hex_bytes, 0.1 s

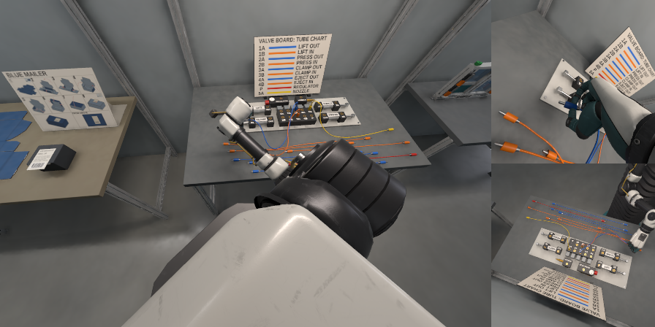R -16 589 558, 11 99 6, 0 -6 100, 1, tips 17 35 106, 20 57 107, 7 45 62, -10 43 56, -22 42 51. Base. Head -45 60. Camera 695, 0 87 50, 100 0 0

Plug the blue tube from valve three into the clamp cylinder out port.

6EA80B8227EF7297B6FFC800800800800800800800800800800800800800800800800800800800800
